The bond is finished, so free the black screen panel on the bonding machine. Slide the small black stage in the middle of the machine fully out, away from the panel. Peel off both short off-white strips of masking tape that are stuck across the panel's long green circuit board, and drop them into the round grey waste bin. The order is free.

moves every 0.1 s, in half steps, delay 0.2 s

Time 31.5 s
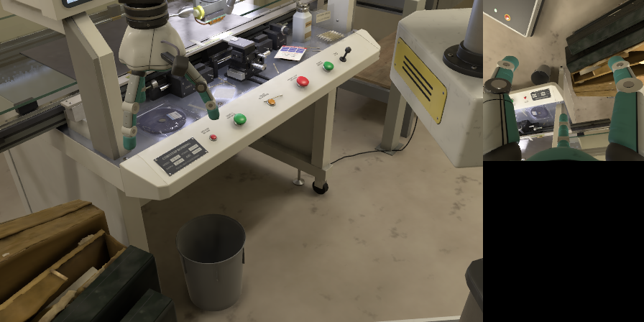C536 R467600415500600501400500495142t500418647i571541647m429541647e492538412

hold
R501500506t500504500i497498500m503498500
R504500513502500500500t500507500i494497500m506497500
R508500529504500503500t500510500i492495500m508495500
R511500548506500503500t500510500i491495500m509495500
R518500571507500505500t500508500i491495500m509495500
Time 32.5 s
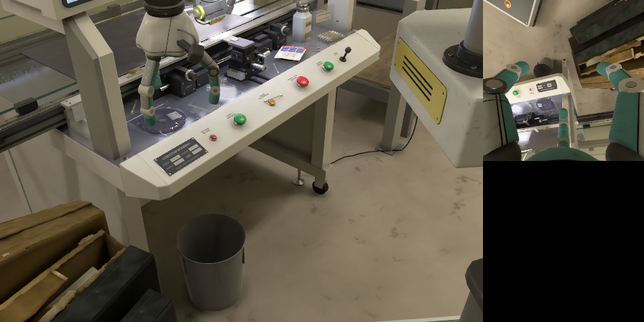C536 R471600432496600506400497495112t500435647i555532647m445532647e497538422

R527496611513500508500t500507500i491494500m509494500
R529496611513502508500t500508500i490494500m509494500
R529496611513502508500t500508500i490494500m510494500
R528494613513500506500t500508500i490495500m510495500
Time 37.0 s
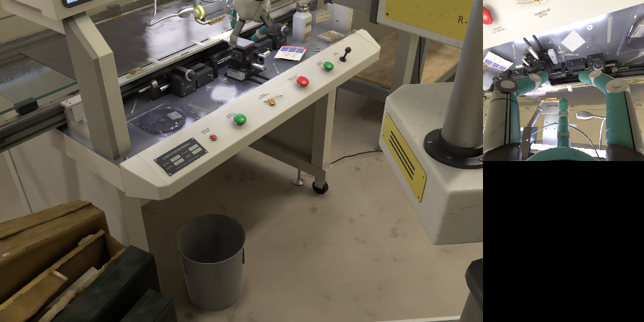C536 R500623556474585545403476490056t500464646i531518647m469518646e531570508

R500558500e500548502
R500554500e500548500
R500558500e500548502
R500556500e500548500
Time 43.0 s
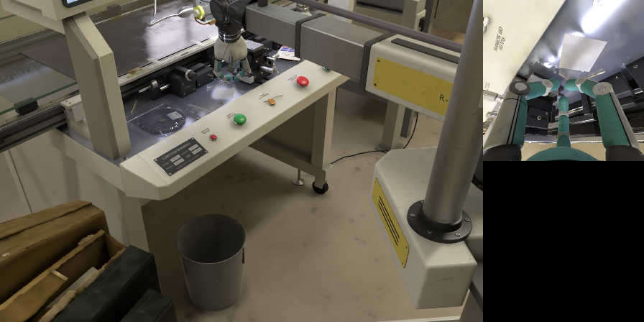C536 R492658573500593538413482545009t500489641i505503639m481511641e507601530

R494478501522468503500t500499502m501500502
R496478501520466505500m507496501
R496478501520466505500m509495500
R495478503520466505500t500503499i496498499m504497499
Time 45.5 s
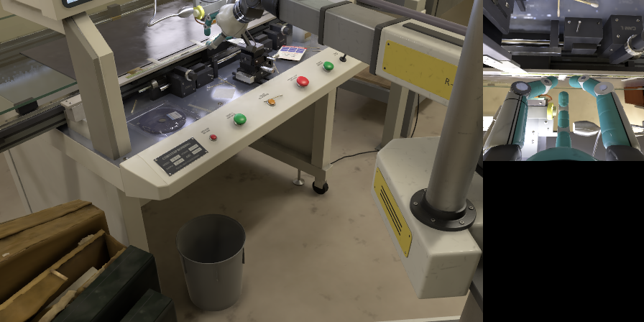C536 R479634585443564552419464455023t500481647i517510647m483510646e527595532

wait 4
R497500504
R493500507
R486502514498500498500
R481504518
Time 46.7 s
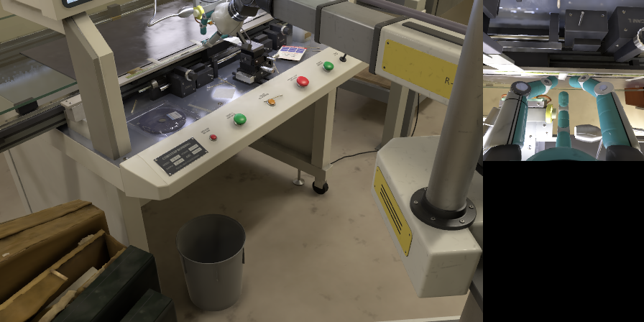C536 R475635588443565551418464455023t500481647i517510647m483510646e523595536

R493508507495500495500
R495508505497500495500
hold
R500502500498500498500
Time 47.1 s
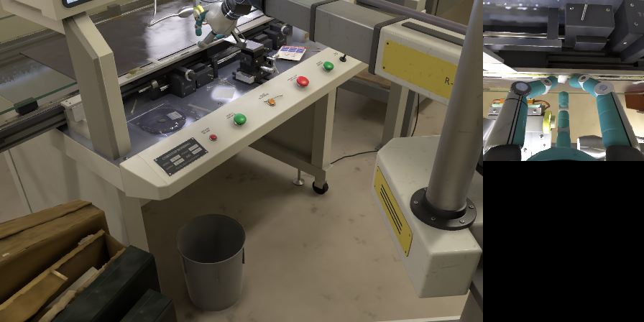C536 R472637591445568549417465456023t500481647i517510647m483510646e519595540

R500502500
R500502500
hold
Ri501499500
Rt500498501
Rt500502501i498497500m503498500
R500502500498500500500t500504501i496497500m504497500
R498504500
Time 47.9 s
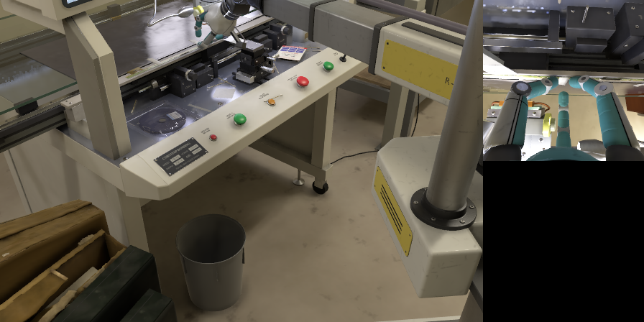C536 R472638591447570548417467456021t500482646i516510647m483510646e518595541

R498504500498500498500t500504500i496497500m504497500
Rt500503500i501500500m504498500
R500502502498500500500t500501499i497497498m503498498
Rt500504497i493495495m507496495
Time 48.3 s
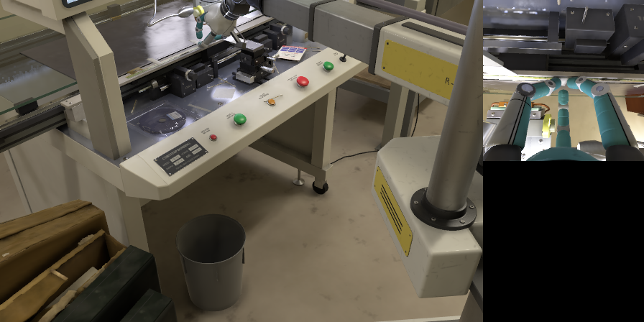C536 R472638591447570548416467456011t500488646i512508647m487507647e518595541

R500500502t500508496i488492493m511494493
Rt500508496
Rm505497497
hold
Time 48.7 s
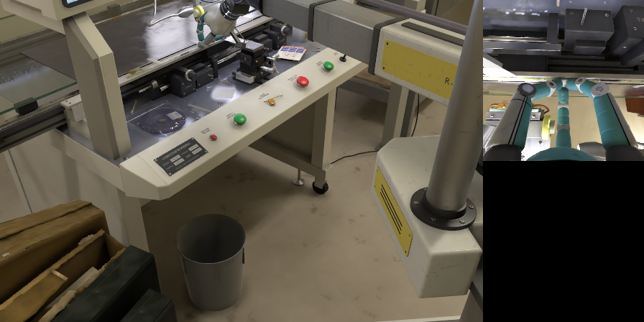C536 R472638591447571547416467456004t500490645i511508646m495503642e518595541

hold
R500496500502500500500
R500494500504500503500
R500492502
R500492502503500505500
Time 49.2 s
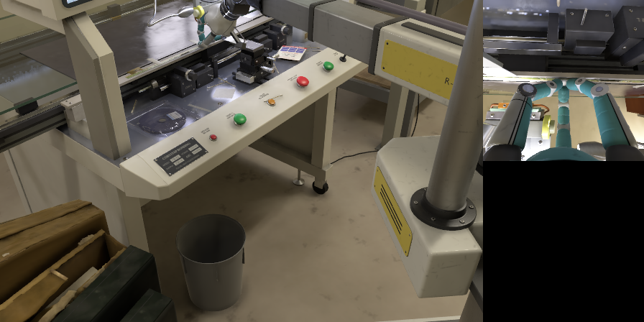C536 R472638591447570547417467456002t500490645i510508646m497502642e518595541

R500490502
R500490500503500505500
hold
hold
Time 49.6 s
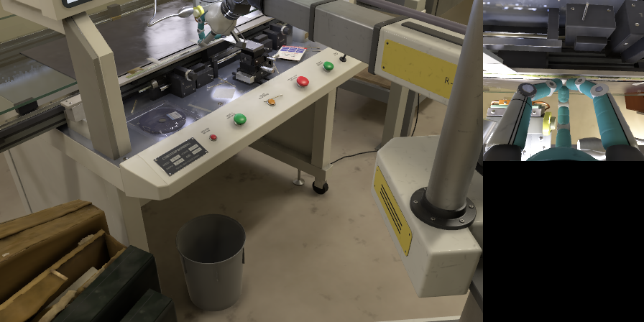C536 R472637592445568548417466455002t500489646i511508646m497502641e519595540

hold
hold
R500496498
hold
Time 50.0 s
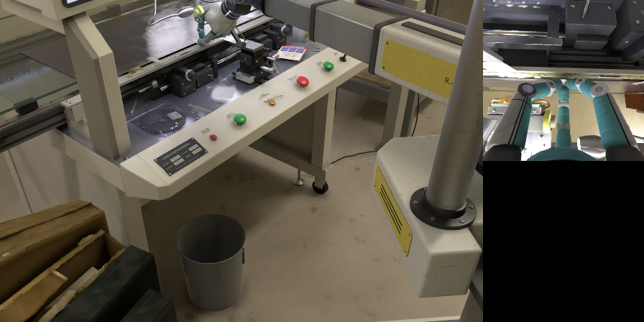C536 R472637592445567549418465455002t500489646i511508646m497502641e519595540

hold
hold
R502496498502500502500t500509495i488491492m503498498
hold
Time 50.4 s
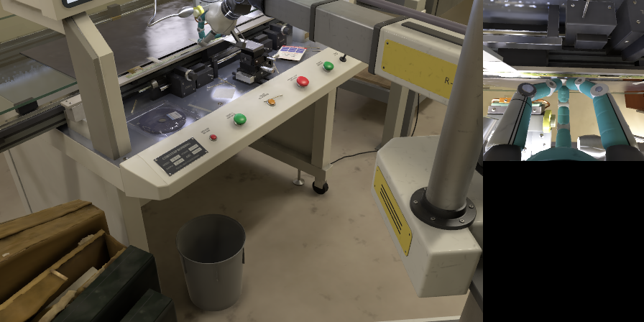C536 R472636592445567549418465455002t500489646i511508646m497502641e519595540

hold
R500498500t500506497i492493495m501499500
Rt500503499i497496498m497502502
Rt500502499i498497498m496503502
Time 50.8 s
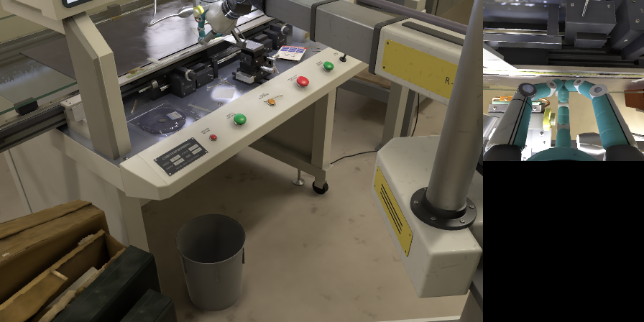C536 R472636591444566550418465455000t500490645i508507645m497502641e520595540

hold
Rm498501501
hold
Rt500501500i500498500m499501501
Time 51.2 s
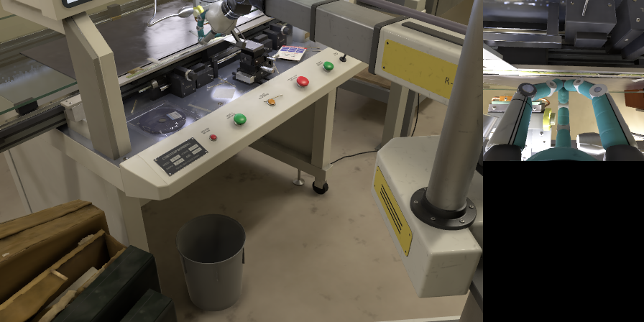C536 R472636591444566550418465455003t500490645i508506644m493504643e520595540

R502498498t500499500i501499500m498501501
R505498497
hold
Rt500501500
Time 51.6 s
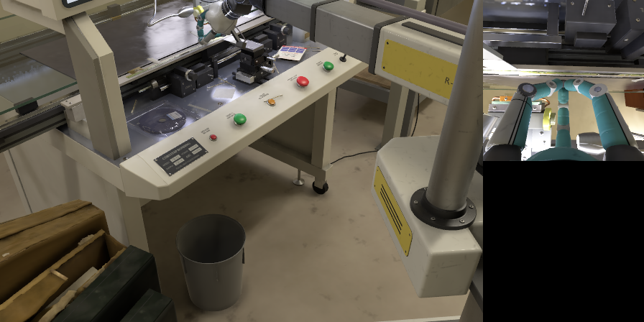C536 R472636591444566550418465455004t500489645i508506645m492504644e520595539

R500498500500500500500
hold
hold
hold
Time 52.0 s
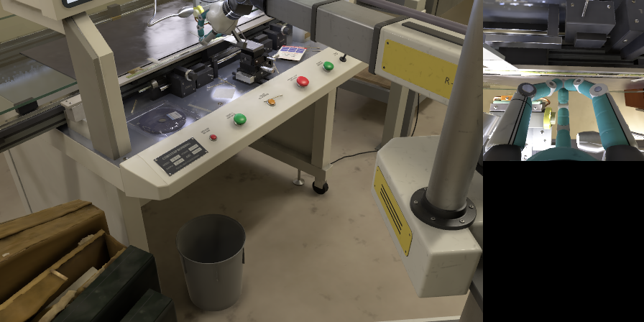C536 R472635591444566550418465455005t500489645i509506645m491505644e520595539

R505500497
R512498490500500500500
R521496483
R531496470502500502500
R542496460
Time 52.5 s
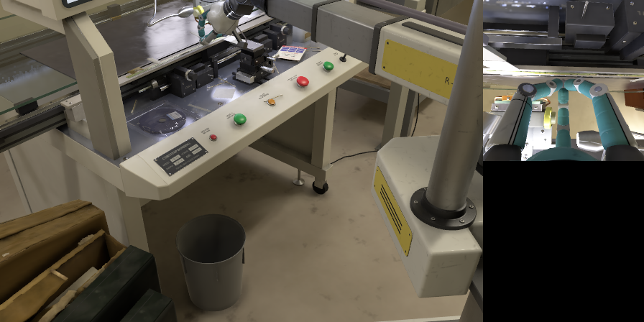C536 R473635590444566550418465455005t500490645i509506645m491505644e521595538

R556496447504500503500
R565494439
R573496427500498500500
R575500424
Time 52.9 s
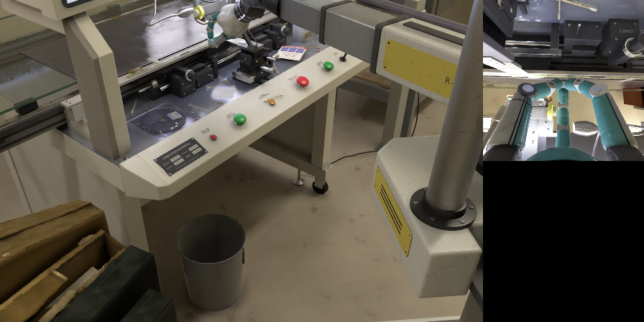C536 R481635583443564551419464454005t500490645i509506645m491505644e530595530

R578502422498496500500
R578506420498496498500
R578512420497496495500
R574518420493496491500
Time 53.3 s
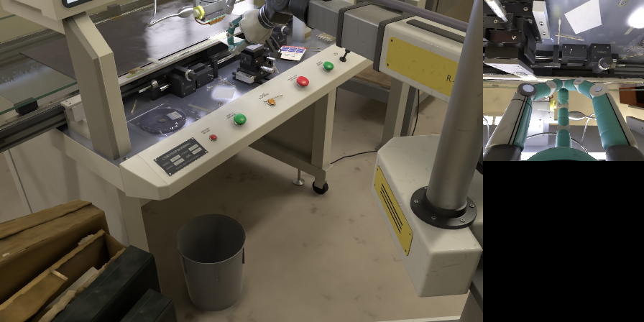C536 R496634568442564550419464453005t500490645i509506645m491505644e544595516

R570526421490496488500
R568532421486494482500
R566536422483494479500
R564538422481494477500
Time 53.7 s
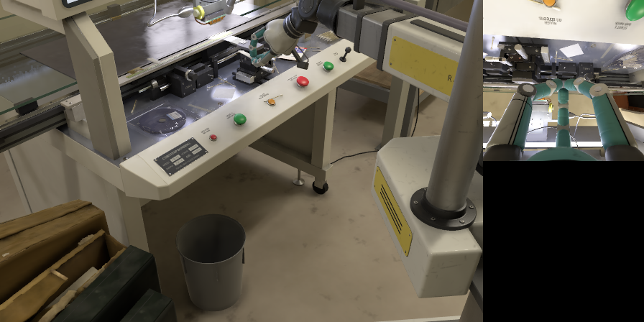C536 R511638552444569546419466452005t500490645i509506645m491505644e557595502

R562538422481494475500
R562536422481494475500
R559532424481494475500
R557528427483494477500
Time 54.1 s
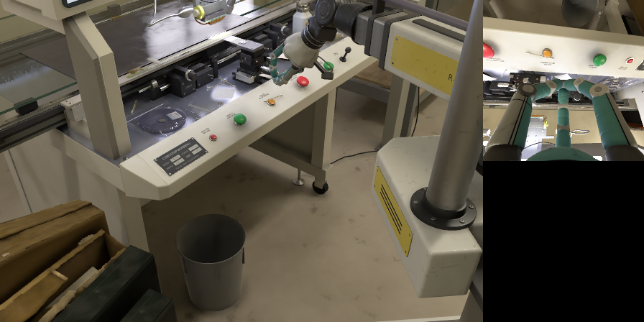C536 R525645536454582535416473452005t500490645i509506645m491505644e565595492

R549522438485494480500
R539516451488496482500
R527510467492498489500
R515506480495498493500
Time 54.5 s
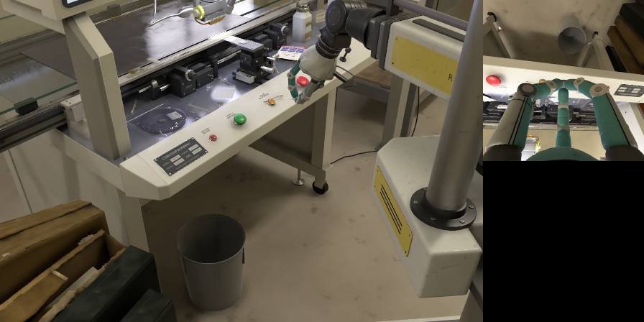C536 R537651521466591524415481452005t500490645i509506645m491505644e569595484

R507504491
hold
hold
hold
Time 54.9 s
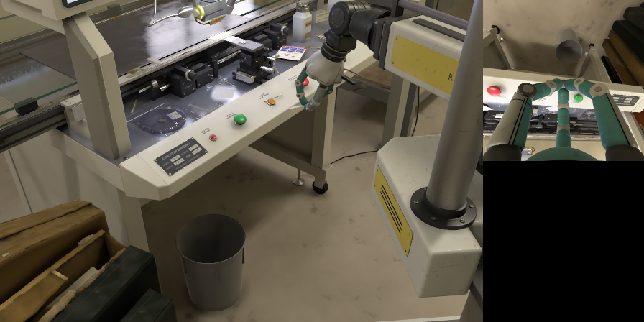C536 R541653516471594519414484451005t500490645i509506645m491505644e570595482

R500502502
R500508500
R500518500e498518500
R500530500e498530500
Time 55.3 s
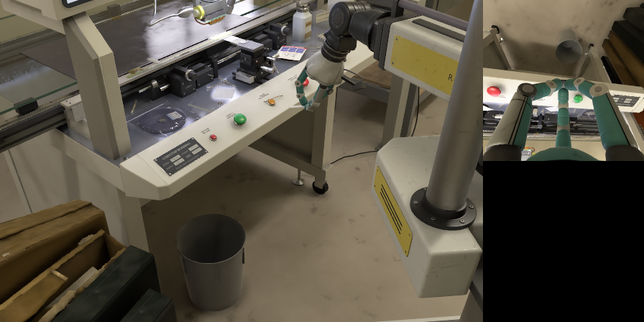C536 R541653516471594519414484451005t500490645i509506645m491505644e570595482

R500540500e498540502
R500550500e498546502
R500556500e495548503
R500562500e493548505
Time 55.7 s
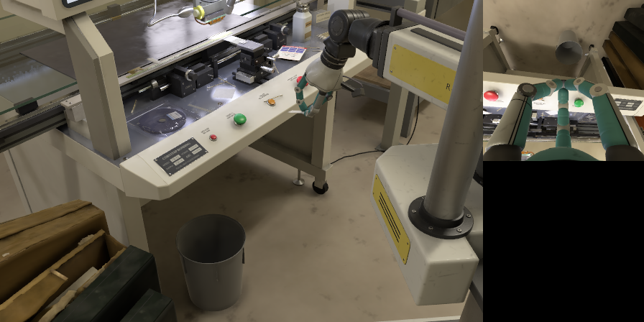C536 R541658516471594519414484451005t500490645i509506645m491505644e570600482

R500562500e495548503
R500558500e498548502
R502560500502500502500e498548502
R502558500e500548502
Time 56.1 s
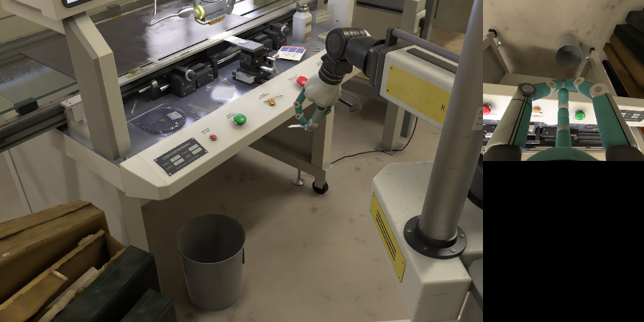C536 R541668516472594519414484451005t500490645i509506645m491505644e569610482

R500558500e498548502
R500558500e500548500
R500558500e498548500
R500560500e498548502
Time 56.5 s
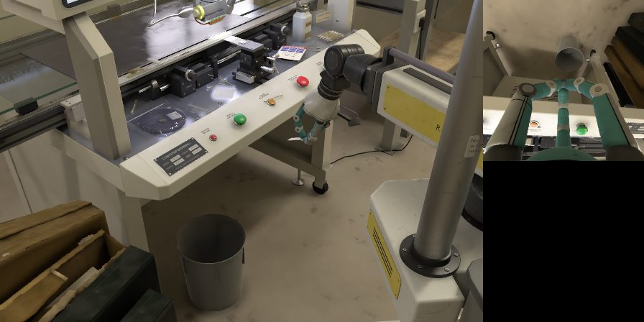C536 R541678516472594518414484451005t500490645i509506645m491505644e569620483

R500560500e498548502
R500558500e500548502
R500560500e500548502
R500558500e500548500
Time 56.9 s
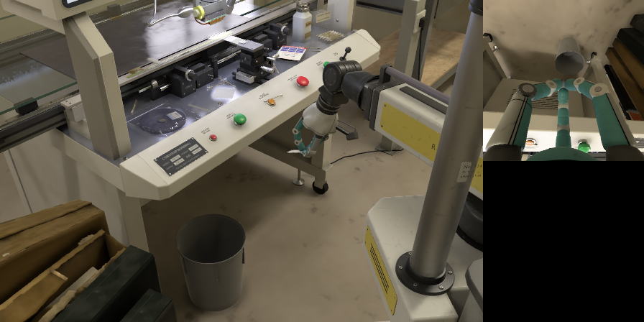C536 R541688516473594518414485451005t500490645i509506645m491505644e569630483

R500558500e500548500
R500558500e500548500
R500558500e500548500
R500558500e500548500
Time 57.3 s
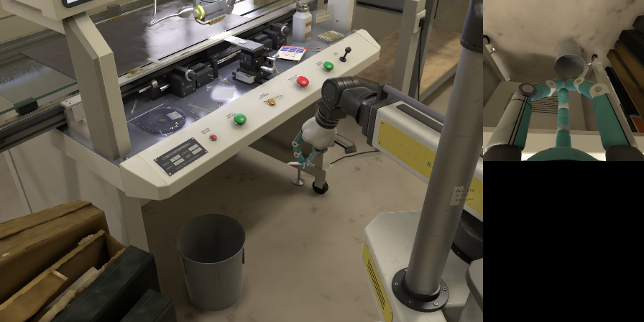C536 R541698516472594518414484451005t500490645i509506645m491505644e569640483

R500556500e500548500
R500550500e502548498
R500540500e505542497
R500528500e502530498
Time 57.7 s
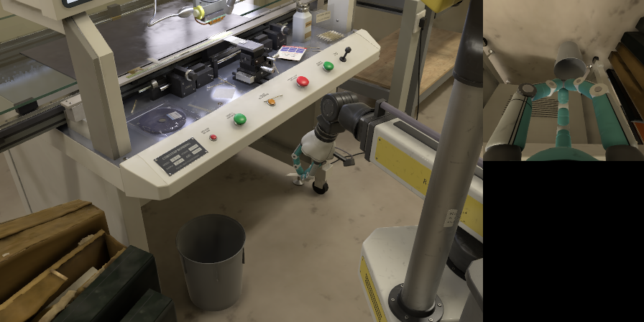C536 R541708516472594519414484451005t500490645i509506645m491505644e569650483

R500512500e500514500
hold
hold
R500500500
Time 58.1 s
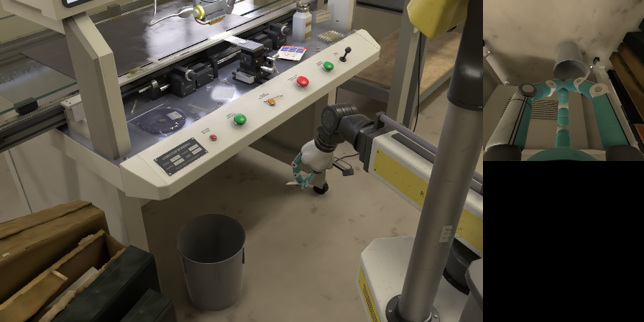C536 R541715516471594519414484451005t500490645i509506645m491505644e570657482

R500506500e500506500
R500516500e500516500
R500526500e500526500
R500536500e500536500
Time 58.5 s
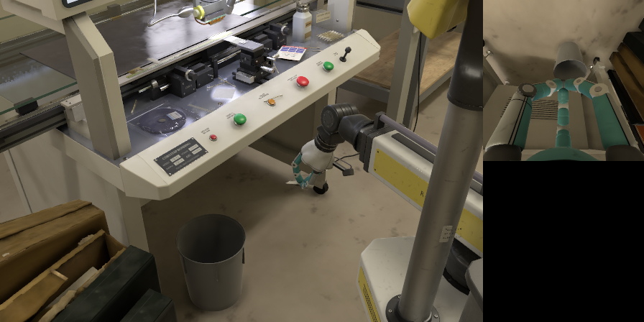C536 R541715516471594519414484451005t500490645i509506645m491505644e570657482

R500544500e500542502
R500554500e497548504
R500562500e495548505
R500560500e495548505
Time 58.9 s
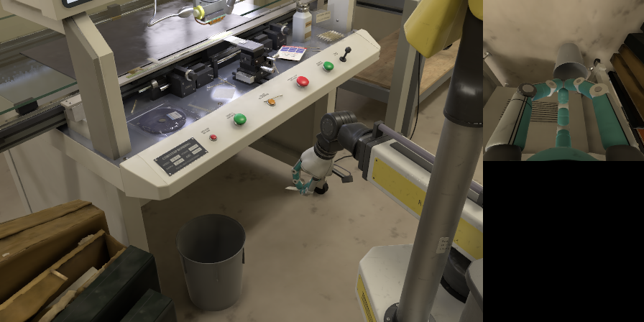C536 R541721516471594519414484451005t500490645i509506645m491505644e570664482

R500560500e497548504
R502558500e500548500
R502560500e498548502
R500560500e500548502
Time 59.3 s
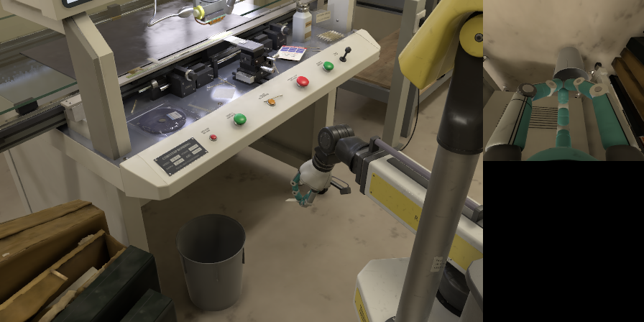C536 R541732516472594518414484451005t500490645i509506645m491505644e569674483

R500560500e498548502
R500560500e500548500
R500558500e500548500
R500558500e500548500
